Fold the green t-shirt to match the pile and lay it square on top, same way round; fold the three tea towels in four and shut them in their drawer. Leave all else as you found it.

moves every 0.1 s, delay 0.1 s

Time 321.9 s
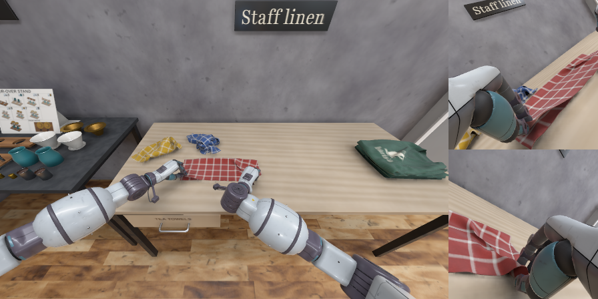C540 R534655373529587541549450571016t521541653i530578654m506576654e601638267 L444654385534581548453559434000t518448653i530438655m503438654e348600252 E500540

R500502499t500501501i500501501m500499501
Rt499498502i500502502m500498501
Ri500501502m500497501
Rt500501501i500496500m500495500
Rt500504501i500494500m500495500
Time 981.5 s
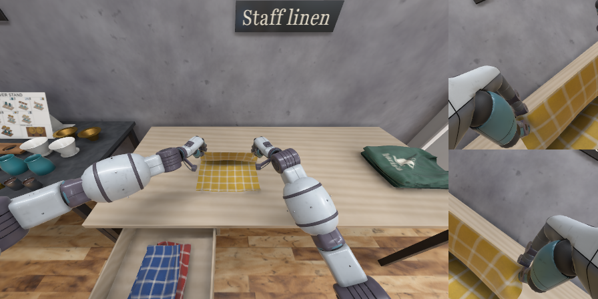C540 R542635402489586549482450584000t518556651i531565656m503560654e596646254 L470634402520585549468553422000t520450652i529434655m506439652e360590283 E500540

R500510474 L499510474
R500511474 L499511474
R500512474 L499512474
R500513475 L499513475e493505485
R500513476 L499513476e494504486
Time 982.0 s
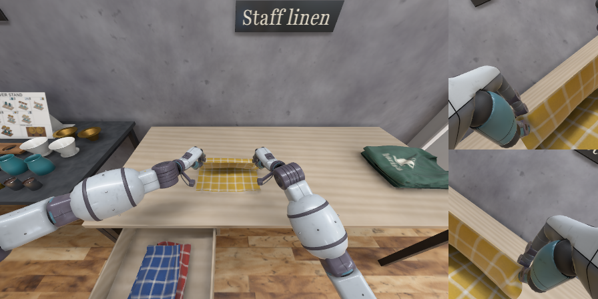C540 R542640387490586549482450584000t518556651i531565656m503560654e597650240 L470640388520585549468553421000t520450652i529434655m506439652e356594274 E500540

R500514476 L499514476e494506485
R500516476 L499516476i499527487e495508485
R500517477 L499517477e496508485
R501517478 L499516479e497507485
R501516480 L499516481t506465483e498507487
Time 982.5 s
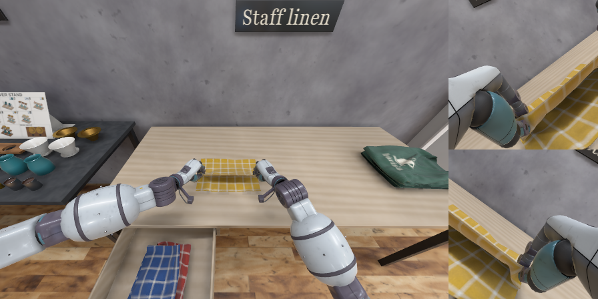C540 R542649375489586549482450585000t518556651i531565656m503560654e598652225 L469648375520585549468553421000t521450652i530435655m506439653e353598266 E500540

R500515483 L499515484
R500511488 L500512488
R500507492 L500508492
R500504496
hold
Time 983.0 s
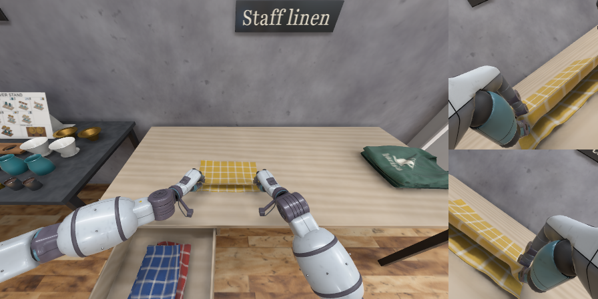C540 R542655367490586549482450585000t518556651i531565656m503560654e598653218 L469654369520585549468553421000t521450652i530435655m506439653e353601262 E500540

R500500500
hold
Rt508532484i497470486
Rt506522490i498479491m503493495 Lt504474489i499519491m501504497
R501499501t504508498i498490496m502498498 Lt502489497i500507497m500498500
R500499502t503494501i500503499m502508500 L500499501t501504501i500495500m500491502
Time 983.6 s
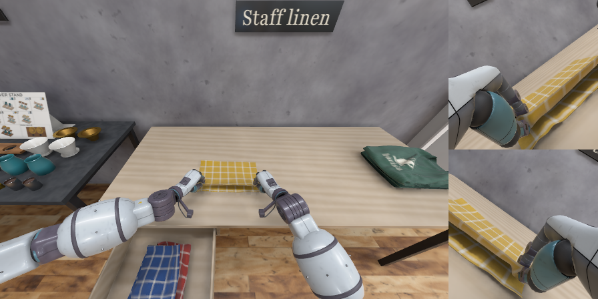C540 R542655367490587549482450585000t518555651i529565655m504561655e598653218 L469654369520585549468553421000t521450652i531434655m506438653e353601262 E500540

R500499502t504496502i501500499m501502499 L500499502t500503502i499498500m500494502
Rt505492502i501501498m502504499 L501499502t500507501i499495499m500491501
R500499501t504495501 L501499501t500504501i499498500m500497501
Rt503492500i500504498m501506500 L501499501t500505500i500495500m500496500
R499499501t500497500i500502500m500502500 L500499501t500501500i500498500m500499500
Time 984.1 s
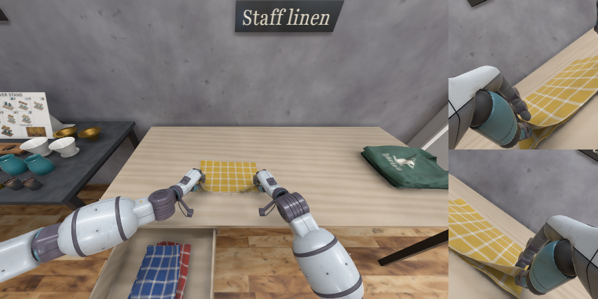C540 R542654368489586549482450585001t523547653i530568654m506568654e598653219 L470654369520585549468553421007t521455654i530429655m506428655e353601262 E500540

R499500502t499497500i500504501m499504500 L500499501t500504500i500496500m500496500
Rt499496500i500506501m500506500 L500499501t500506500i500494500m500494500
Rt499492500i500509500m500509500 L501499501t500510500i500491500m500491500
Rt499490500i500511500m500510500 Lt500509500i500491500m500492500
Rt500492500m500508500 L500500500
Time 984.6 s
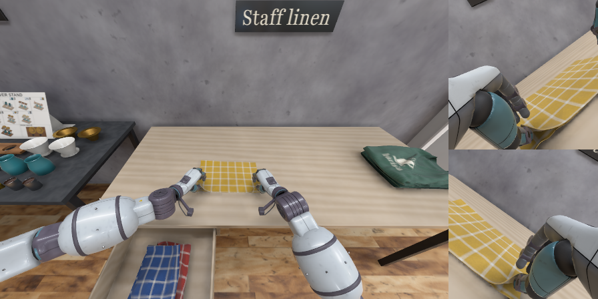C540 R541654369489586549482450585019t522538653i530578654m506578654e598653219 L470653370520585549468553421024t521464653i530420654m506419655e353600263 E500540

hold
Rt500498500
hold
R500499499 L500500499
R500499495 L500500494
R501499489 L499499489
